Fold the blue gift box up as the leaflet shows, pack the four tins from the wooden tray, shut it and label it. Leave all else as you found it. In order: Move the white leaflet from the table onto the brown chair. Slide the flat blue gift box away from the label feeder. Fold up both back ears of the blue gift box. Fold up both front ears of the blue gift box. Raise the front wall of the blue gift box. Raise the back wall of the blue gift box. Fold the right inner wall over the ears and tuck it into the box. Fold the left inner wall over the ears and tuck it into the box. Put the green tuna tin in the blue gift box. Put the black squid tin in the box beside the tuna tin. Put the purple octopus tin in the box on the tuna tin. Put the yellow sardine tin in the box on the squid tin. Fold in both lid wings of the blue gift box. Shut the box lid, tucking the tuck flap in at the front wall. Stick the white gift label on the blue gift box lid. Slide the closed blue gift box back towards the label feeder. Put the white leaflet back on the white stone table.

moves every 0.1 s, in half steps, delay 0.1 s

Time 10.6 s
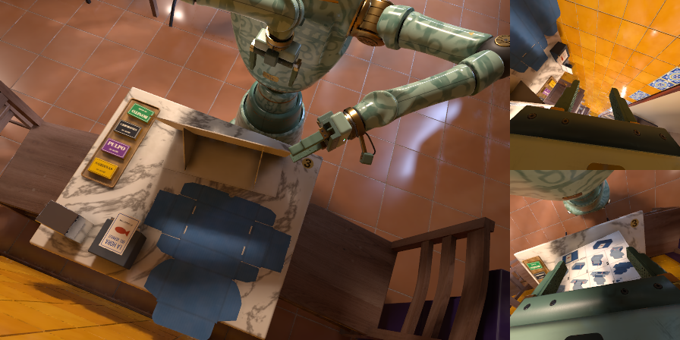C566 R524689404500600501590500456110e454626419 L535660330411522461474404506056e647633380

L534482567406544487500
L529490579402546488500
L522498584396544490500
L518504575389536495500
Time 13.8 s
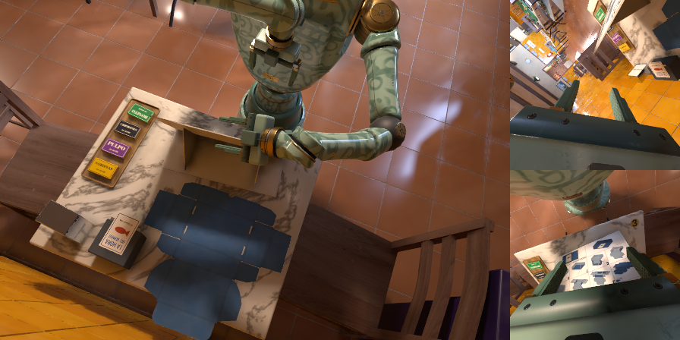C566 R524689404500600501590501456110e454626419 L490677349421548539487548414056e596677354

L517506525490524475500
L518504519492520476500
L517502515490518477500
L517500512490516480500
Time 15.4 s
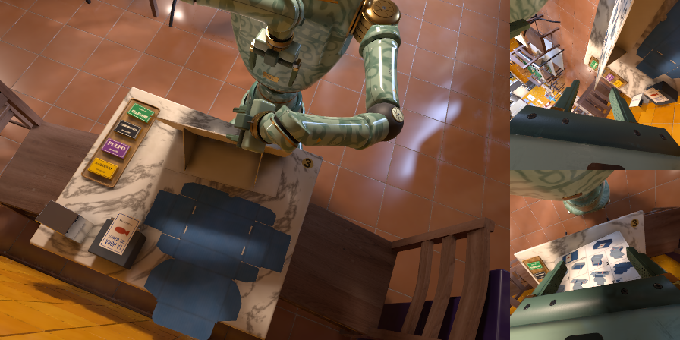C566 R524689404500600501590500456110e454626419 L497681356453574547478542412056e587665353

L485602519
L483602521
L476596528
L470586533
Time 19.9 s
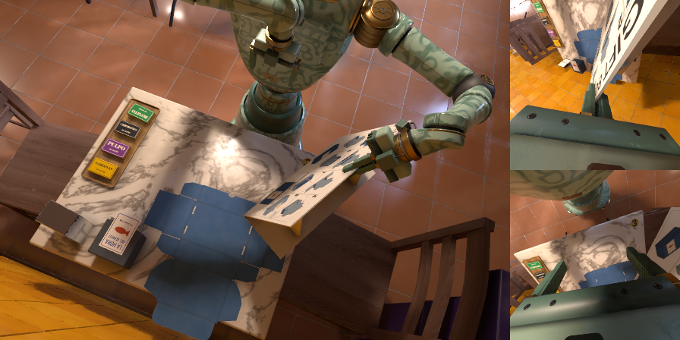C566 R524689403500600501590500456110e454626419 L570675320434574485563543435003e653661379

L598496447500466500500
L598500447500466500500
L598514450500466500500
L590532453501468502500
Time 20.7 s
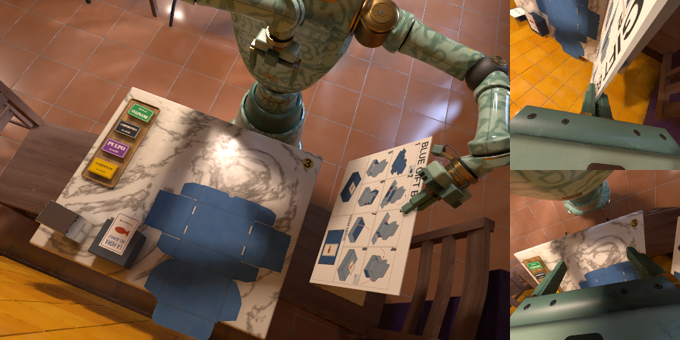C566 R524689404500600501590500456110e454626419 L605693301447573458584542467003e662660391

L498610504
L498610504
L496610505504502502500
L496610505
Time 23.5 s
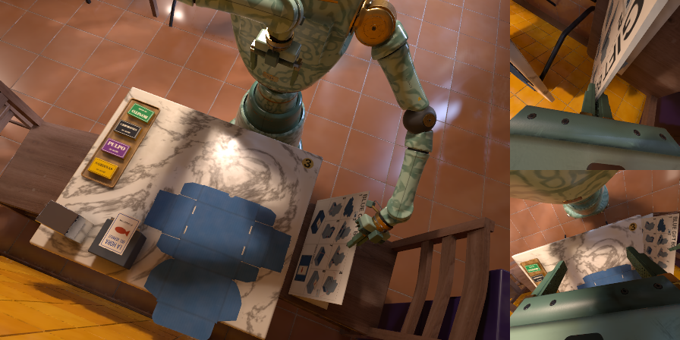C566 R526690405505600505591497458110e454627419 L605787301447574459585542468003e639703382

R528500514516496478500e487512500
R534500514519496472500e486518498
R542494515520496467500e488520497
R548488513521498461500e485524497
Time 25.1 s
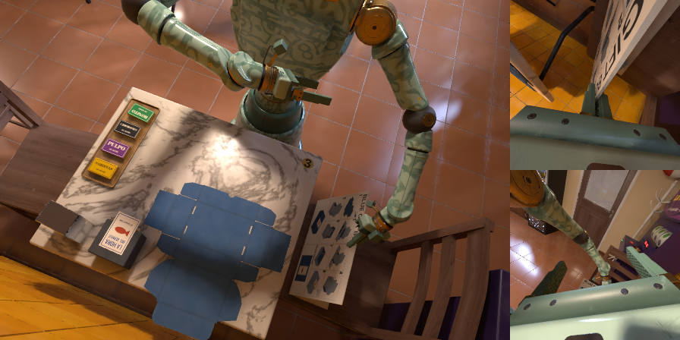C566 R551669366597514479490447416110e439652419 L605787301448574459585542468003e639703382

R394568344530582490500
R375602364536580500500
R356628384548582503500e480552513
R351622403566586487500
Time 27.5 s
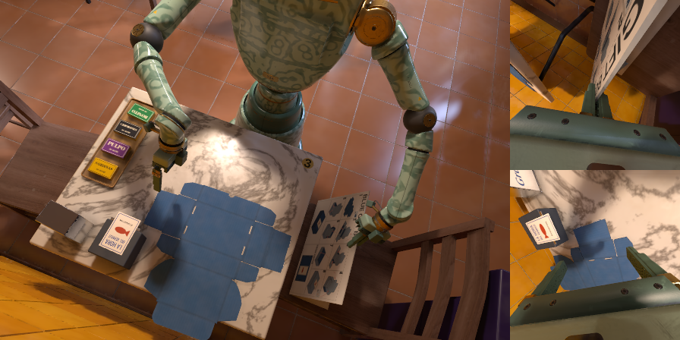C566 R450739345482594472544533584110e435687428 L605787301448575459585542468003e639703382

R495504509504512499500
R496502505
hold
R500500500500500500500
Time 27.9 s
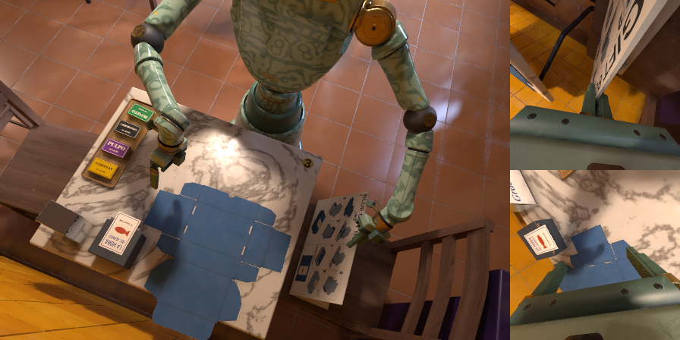C566 R449740346481595474547532582110e435688428 L605787301448575459585542468003e639703382

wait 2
R500504500 L495504504501500504527
R500508500 L495500506501502504537
R501512502 L508478514
R500512503 L527452525
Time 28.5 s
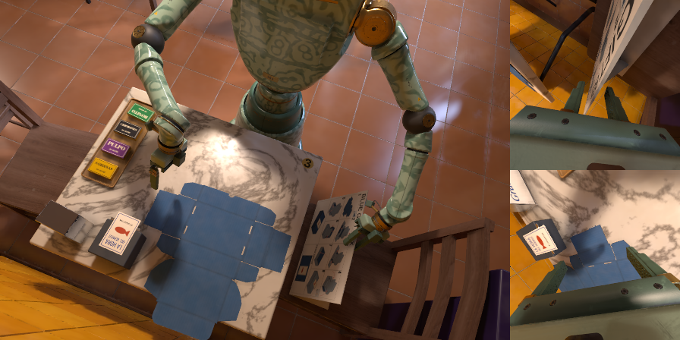C566 R449741346481595474547532582110e435688428 L605786303446574459584543467040e641702383

R501514502 L533432530
R501514502500500500488 L529422531500502500500
R500516500 L508420529498512491500
R498516501500500500477 L483426531497524482500
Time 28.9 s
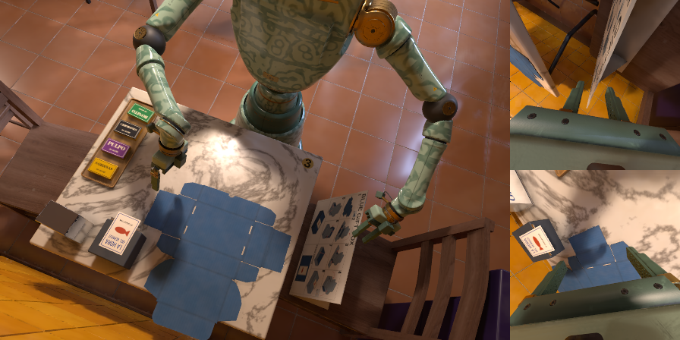C566 R449744346481595474547532582098e436690428 L611771309447575460584541464040e654687388

R500518500 L454448526495534474500
R500518500499500498481 L432472520491540469493
R500516500 L420486511490544467500
R501514502500500500483 L419492510491544466493
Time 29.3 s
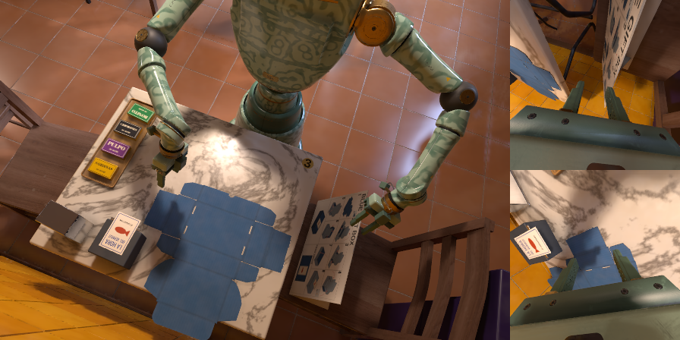C566 R449748346482595474547531582060e437692429 L600764312453582468579523444033e654681384

R501514502 L419492510491544466500
R501514502500500500485 L419492510489542466493
R500514500 L419492507489542466500e450520458
R500514500500500500486 L419492507491542466493
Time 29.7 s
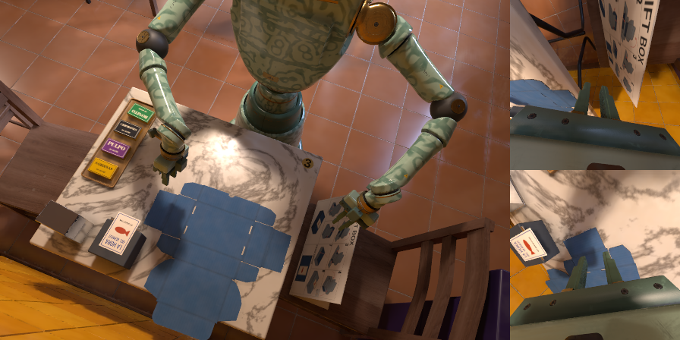C566 R449751346482595474547531582028e438693429 L583762314466591475560501420019e645686377

R500512500 L421492506491542466500
R500512503500500500486 L421492506490542467496
R500510503 L421492506490544467500
R498510501 L419492507490544467495
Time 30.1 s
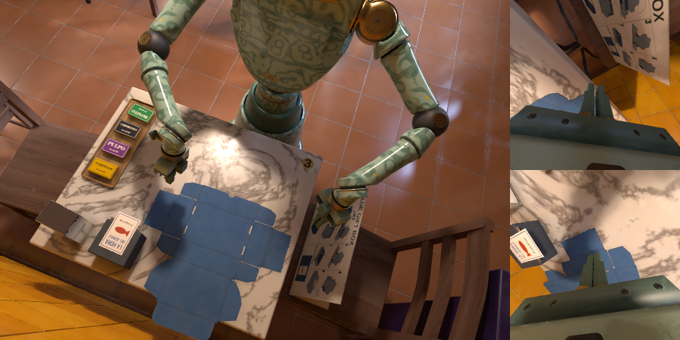C566 R449754346482595475547531582000e438694429 L565760315482596477530483406006e631690368

R500510500 L418490505490542465500
R501508502 L420490504490540467500
R501506502 L427490504493530478500
R500506500 L438492505496518485500
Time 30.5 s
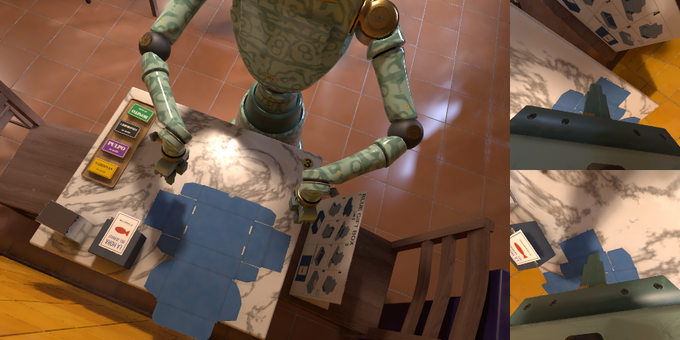C566 R449756346482595475547531582000e439695429 L548758315497596474496474404000e612693361

R500504500 L462496504
hold
hold
hold
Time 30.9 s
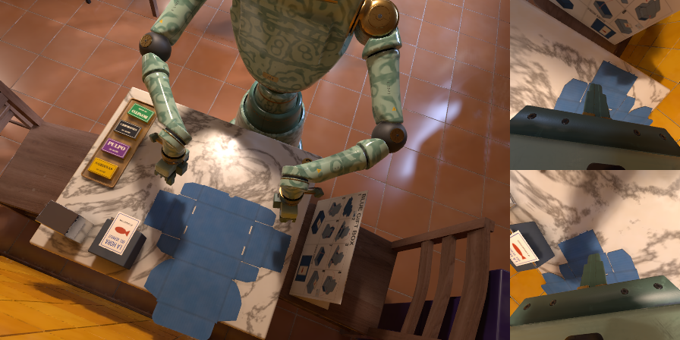C566 R449757346482595474547531582000e439695429 L541758315501596473490473404000e607693360

hold
R503526508502500499500 L500526503
R505554514 L500554503
R505566514502502499500 L500566503500502500500
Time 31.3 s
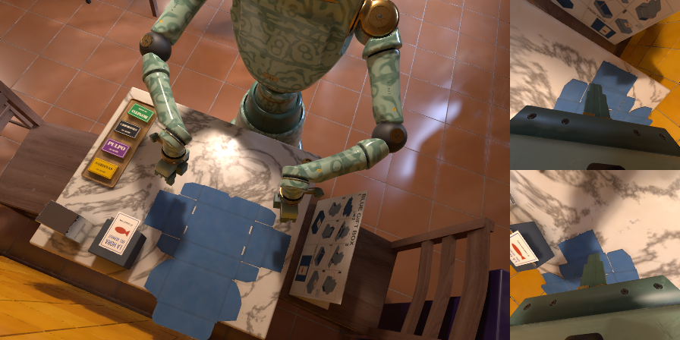C566 R449761347482595475548530583000e440698429 L541762316500596473490473404000e606695361

R505560509502502499500 L498560501
R505548506 L498548501
R502536503 L500536500
R503528500500500500500 L498526501
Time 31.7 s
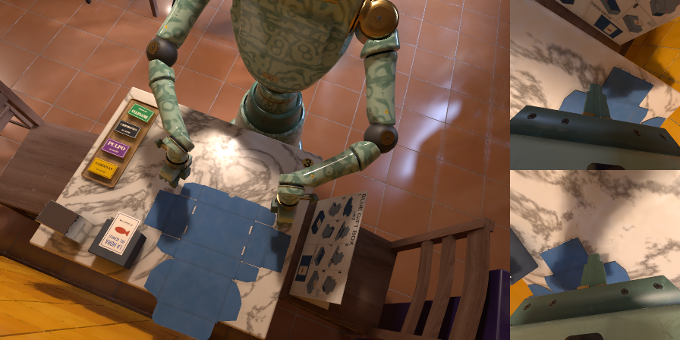C566 R450773348483596476548529582000e444702429 L541773316500596473489473404000e603700363

R503522500 L500520503
L500516503
R501510502
hold
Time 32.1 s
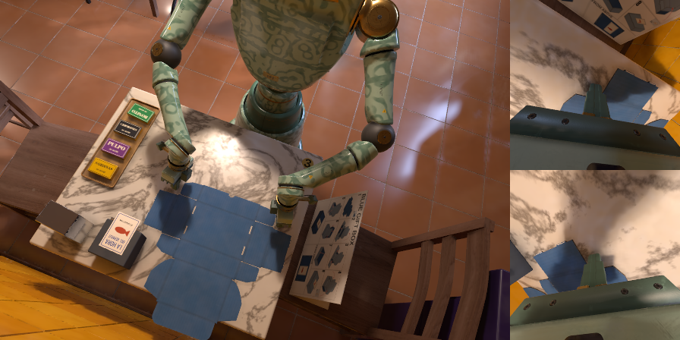C566 R450775348482595476548530582000e445702429 L541775316500596472489472405000e602701364

hold
R507506499 L494512505
R515502496 L485508507
R521502494 L479506509
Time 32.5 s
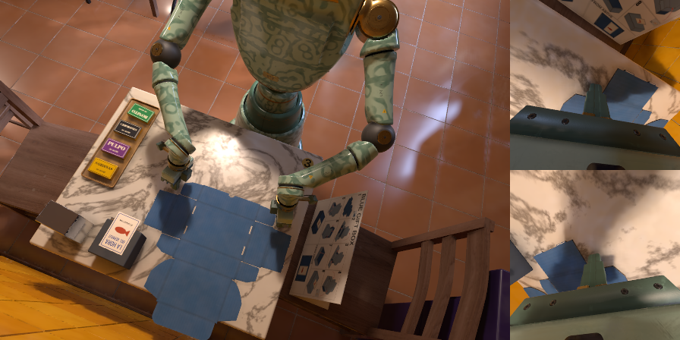C566 R451775348482595476549530582000e446703429 L541775316501596472489472405000e602701363

R524502492 L473506511
L479506509
hold
hold
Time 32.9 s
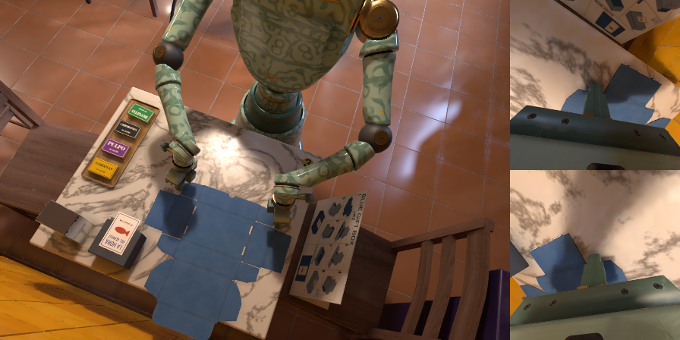C566 R453775347482596476548529582000e447703428 L539775317501596472489473405000e600701363

hold
R509492498 L489496506
R511484501502500499500 L487488510502500503500
R516484521505500494500 L492488529507500502500
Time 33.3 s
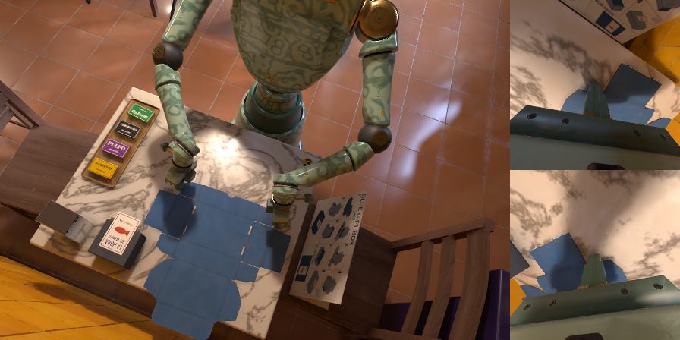C566 R453774348481596478549529583000e447702428 L538774317502596473489473404000e600701363

R521490547510500490500 L499492554514502502500
R526496566513500487500e466502531 L503496576520502502500
R528500575517498487500 L505498585521500501500
R529502579519498485500 L507500588523500500500
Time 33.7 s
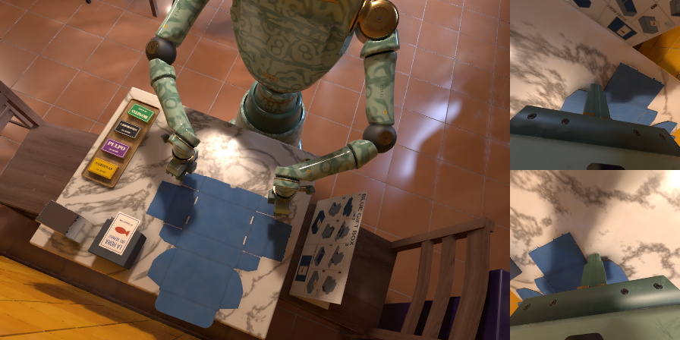C566 R456773362487598488550517585000e440703434 L541774332503599484489485402000e605701364

R528502582518500484500 L509500589523500500500e521498501
R530500581515500486500 L509498589520500502500
R528500582511500489500 L507498591514500502500
R528500582 L507498591
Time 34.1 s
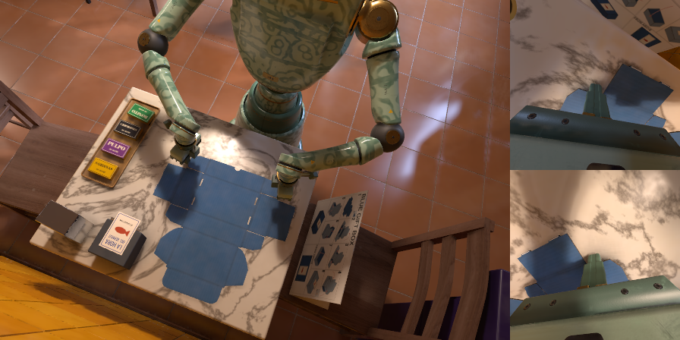C566 R459773379493600497551506586000e433704443 L545774349504600494489495401000e611700365

R528500582 L509498589
R528500582 L509498589505500504500
R528500582 L509498589
R528500582 L510498588
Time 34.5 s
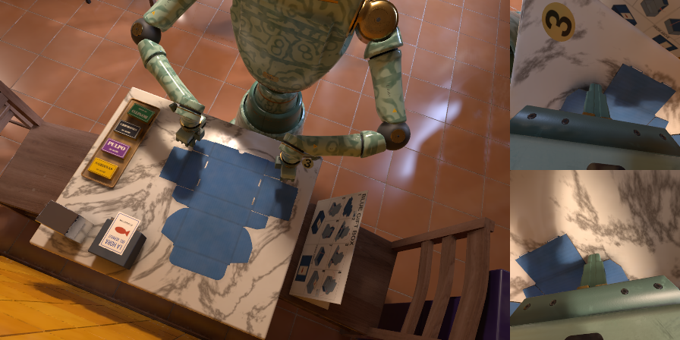C566 R463774396493600498551506586000e426704454 L548774366504600495489496401000e616702368

R528500582 L510498588
R528498582 L510496588
R527498580 L509498587
R526500569 L506498574
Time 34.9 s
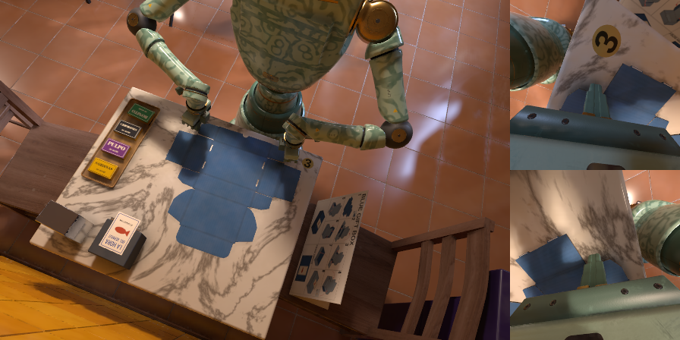C566 R466773411493600498551505586000e422704465 L551774381504600495489496401000e619704370

R522500554 L503498559
R516500531 L498496537
hold
R511498501
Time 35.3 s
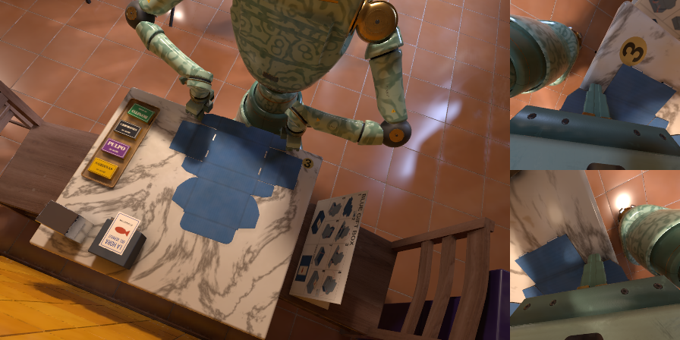C566 R468774419494600498551505586000e421704469 L552774389504600496489496401000e619706372

hold
L492498503
R508504501 L494504505
R506510501 L497510502
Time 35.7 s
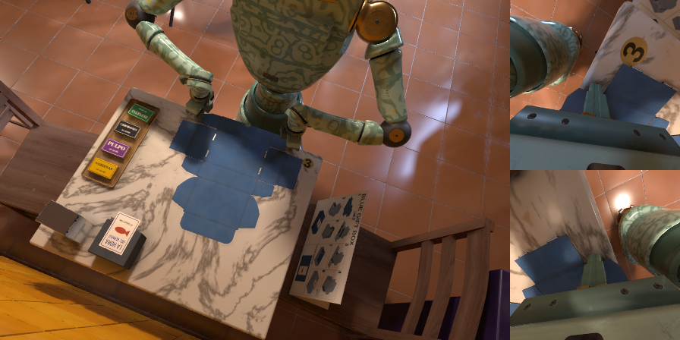C566 R468774419494600498551505586000e421704469 L552775389504600496489496401000e619706372

R497508502 L506506501
R488496504 L514494495500500503500
R482468499497500500500 L512464483497502502500
R483444488494498502500 L501438469494506502500
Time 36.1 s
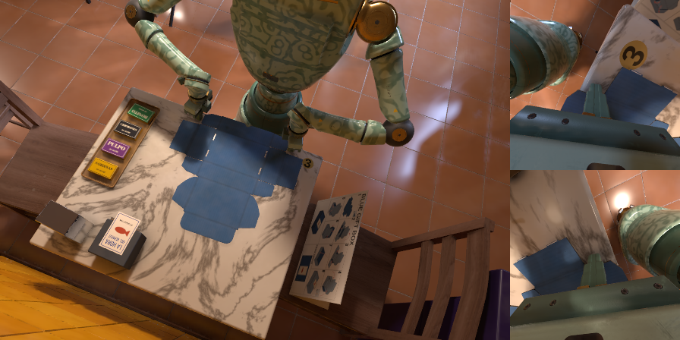C566 R465771419495600497551506586000e419702471 L554771386502600495487495401000e622704372

R480438465485496507500 L485436445486514505500
R477444442477494510500 L471448424476520508500
R476452427474492512500 L463458410473522511500
R476460423473492514500 L460464407473524511500
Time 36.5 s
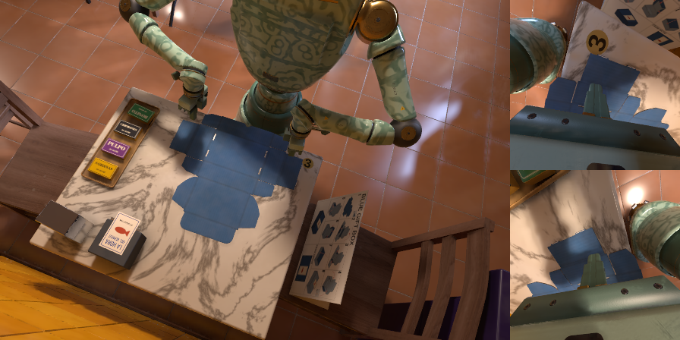C566 R460760406488597480545523586000e417698469 L548760370494598479474479406000e622698368

R474464421473492514500 L460466407471524512500
R477464424473494511500 L461468411473524511500
R481468436479494509500 L467472422479518509500
R484476449486496505500 L472476438485512507500
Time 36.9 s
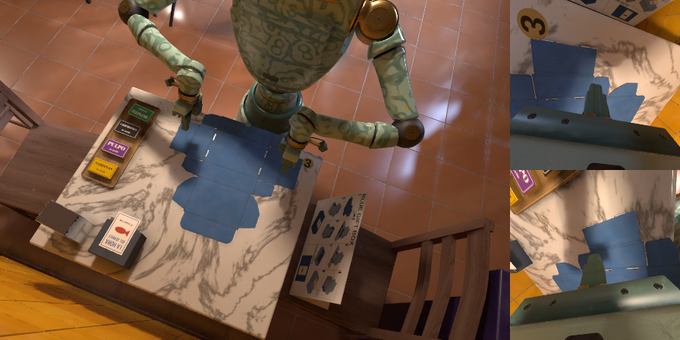C566 R456754392483592465540539583000e418697465 L541754354485593466463463415000e622695366

R491486472492498503500 L484486467491506505500
L494494489
hold
R501500502
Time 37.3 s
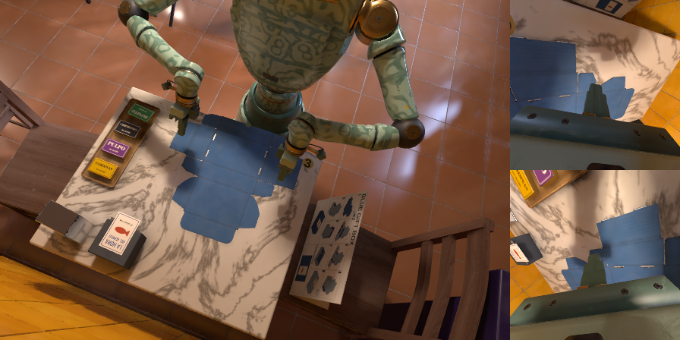C566 R455752389482591462538542582000e418697464 L539753349482591463462459417000e621694365

B499499501
B494495506
L501500502 B485488515
B476480525
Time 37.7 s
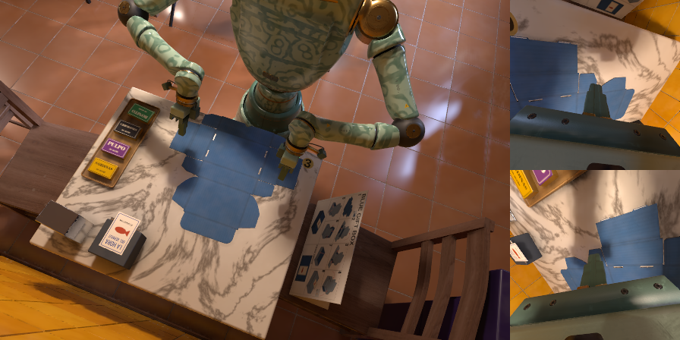C566 R456752390483591462537542583000e417697465 L541753352483591463463459416000e623694370

B470475530
B470475530
B475480525
B485487516
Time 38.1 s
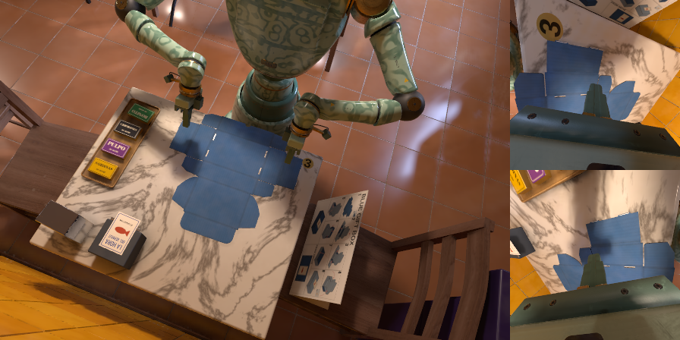C566 R459752399486591460529542586000e414697469 L547752369486591461471459414000e627694392

hold
hold
hold
hold
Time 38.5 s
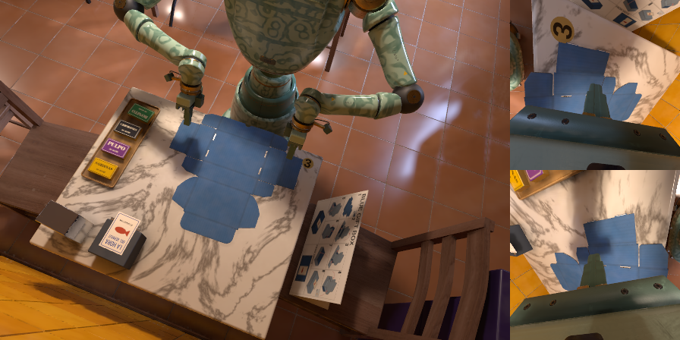C566 R459752399486591460529542586000e414697470 L547753369486591461471459413000e627695395

hold
hold
hold
hold
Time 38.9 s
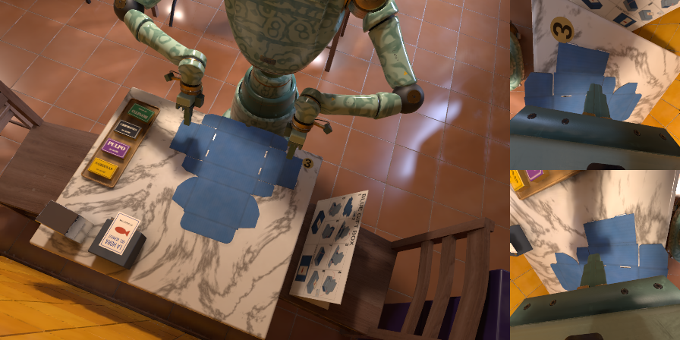C566 R459752399486591460529542586000e414697470 L547753369486591461471459414000e627694395

hold
R490508475509500495500 L491508472509500495500
R481518446519500492500 L481516444519500492500
R476528423528500491500 L471522421527500492500
R473534420530500490500 L471528414528500491500
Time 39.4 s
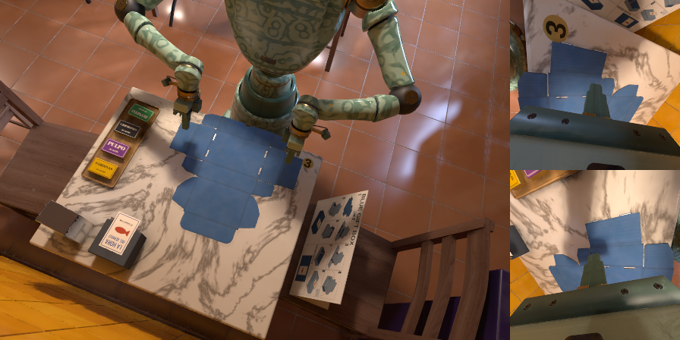C566 R456756389490595472531530590000e417697461 L544756359491596472470471409000e619694390

R477548432530500490500 L475544426530500490500
R482560448527498489500 L480560442528500491500
R491562472519498492500 L488562469519500495500
R498552491510500497500 L497552490510500497500
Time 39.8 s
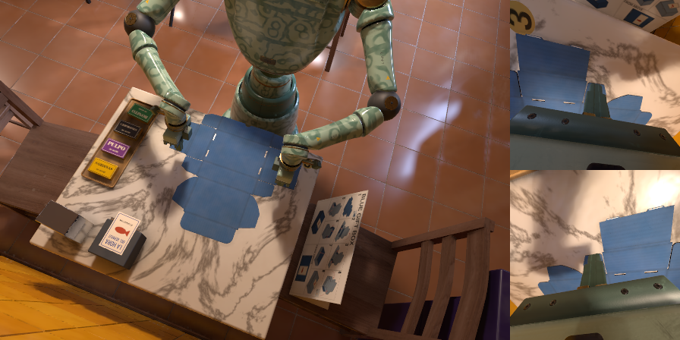C566 R452766378497599490531510594000e428699448 L540766346497600491469490405000e603696387

R500530503504500499500 L501530502
hold
hold
hold
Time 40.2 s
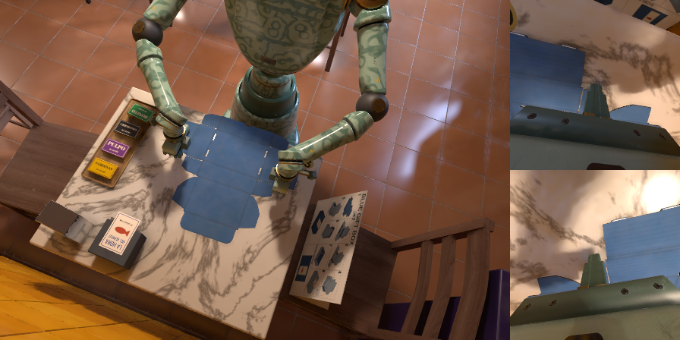C566 R452772377498600494531507595000e430700448 L540771346498600493469493405000e601698388

R501510502 L502516503
R501522504 L502530503
R501526504 L501530504
R502520503 L500520503
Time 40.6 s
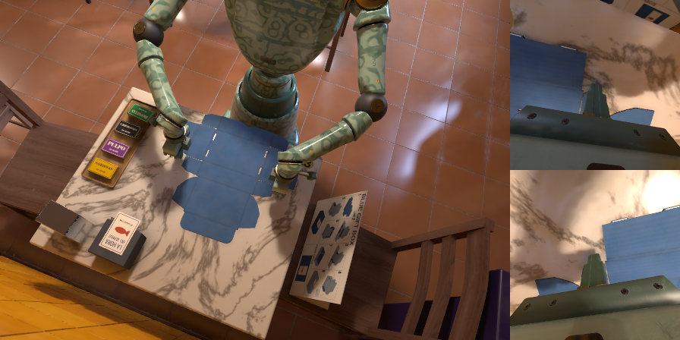C566 R452775378498600493531507595000e431702448 L540776346498600493469493405000e600700389

R502512503 L501514504
hold
hold
R503504508 L502506509
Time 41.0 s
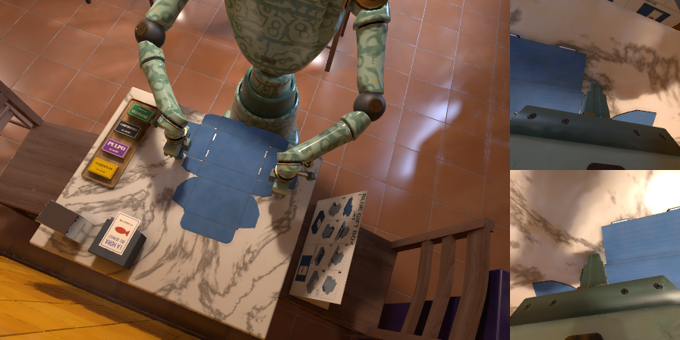C566 R452776378498600493531508595000e431702448 L540776346498600492469492405000e599700389

R505500514 L504500515
R509500528502502499500 L506500521503502500500
R511500540500506500500 L504498522503506500500
R508500537500506500500 L503498518500506500500
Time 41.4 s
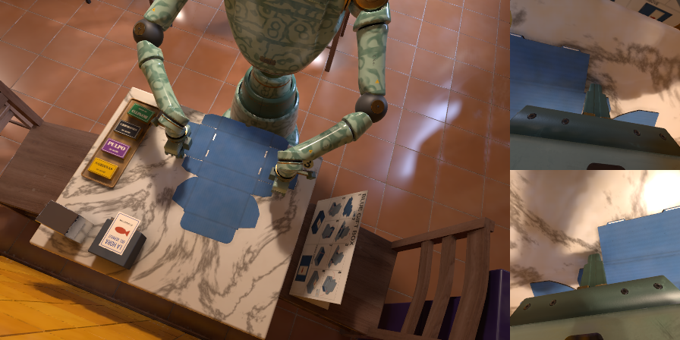C566 R453776383497600493533508594000e428703451 L541776349498600494467493406000e602700389

R506500528502504499500 L500498510500506500500
R502500509506496498500 L499500498504510499500
R495502494508488497500 L497500490508516497500
R492502486509482498500 L495502484508518497500
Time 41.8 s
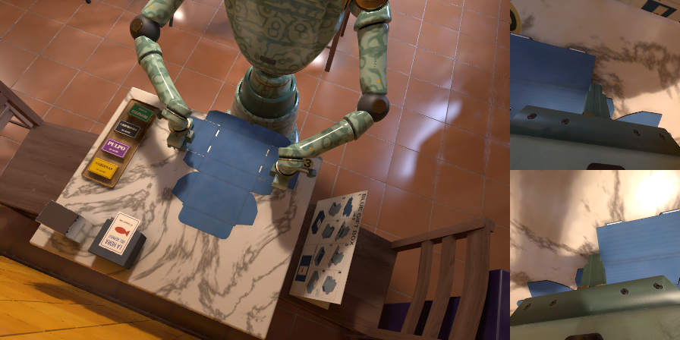C566 R454776385499600496531504595000e428703452 L541776350499600496460496409000e601700389

R492502483509480498500 L495502484508520497500
R498502484504474499500 L490502487504526499500
R506502485500472500500 L485500494502528499500
R514502489500480500500 L483500501500518500500
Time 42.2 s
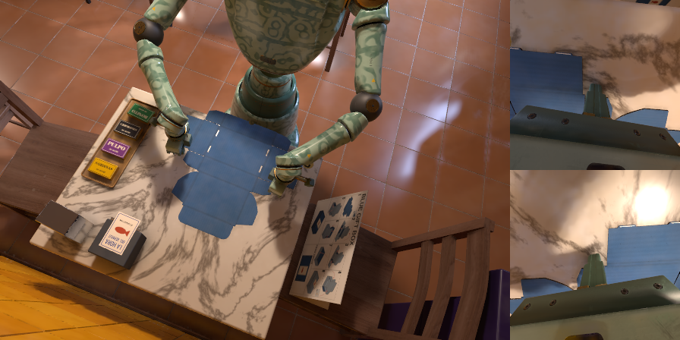C566 R453776383500600500516500599000e431702448 L539776347500600500446500416000e595700388

R515502491 L482500503
R515502493 L488500504498502501500
hold
hold
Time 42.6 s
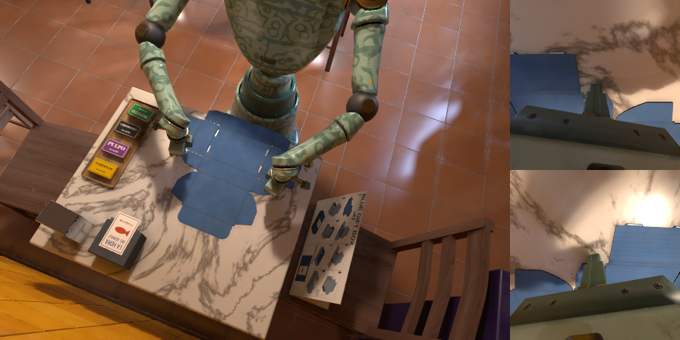C566 R454776382498600501510499599000e432702447 L538776347501600499441500419000e594700388

R512498496 L489498506
R512494496 L488492507
R515486496 L488484507
R516476498 L486478508
